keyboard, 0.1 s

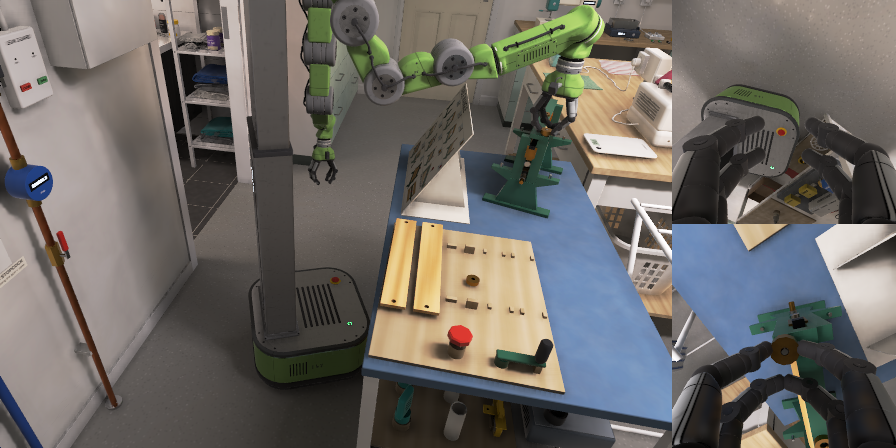R 585 464 1159, -1 100 0, -77 0 64, 21, tips 18 -17 146, 18 20 146, -18 5 142, -18 -5 142. L -28 970 1752, -1 98 -21, 91 10 40, 40, tips 18 28 147, 18 -27 147, -18 -27 147, -18 27 147. Base. Camera 1574, 2 56 83, 100 -3 0

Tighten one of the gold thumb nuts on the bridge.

R> d1 s3 e11 x15 index 0 1 1 middle 0 1 1 ring 0 -1 1
